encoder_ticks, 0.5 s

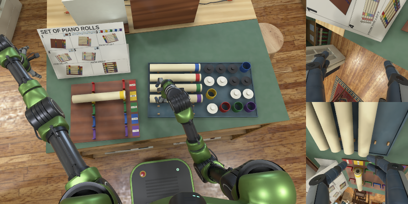R joints -21 4 124 -5 -70 -153, 541 -20 123, 25 32 -91, -97 3 -25, 46, tips 0 -32 145, 12 31 147, -12 31 146. L joints 31 71 27 1 -109 -15, 745 585 196, 49 8 -87, -83 -26 -49, 126, tips 0 75 145, 12 -74 147, -12 -74 147. Torso joints 608. Base. Camera 159 47 1194, 30 -3 -95, -12 -99 0
1808,2094,3460,1994,1246,305,46,0,-32,145,12,31,147,-12,31,146,2397,2859,2354,2054,806,1874,126,0,75,145,12,-74,147,-12,-74,147,608,0,0,2048

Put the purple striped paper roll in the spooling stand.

1950,1990,3515,2058,1309,222,46,0,-32,145,12,31,147,-12,31,146,2397,2861,2349,2054,809,1874,126,0,75,145,12,-74,147,-12,-74,147,608,0,0,2048
